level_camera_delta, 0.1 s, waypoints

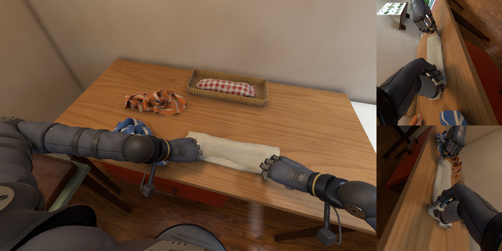R 275 526 201, 11 91 40, -88 -11 47, 10, tips 15 36 123, 21 61 125, 4 62 125, -12 61 122, -28 64 110. L 1 526 267, 10 91 40, -99 10 1, 10, tips 15 -36 124, 21 -61 125, 4 -61 125, -12 -59 122, -28 -62 110. Base. Head 15 52. Camera 1408, 0 79 62, 100 0 0

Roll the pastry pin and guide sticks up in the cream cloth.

R500500499500500500517t500489501i500505500m500505500r500507500l501506500 L498499499500500500519t500511501i499492500m500494500r500491500l501493500 B500500500 E497504
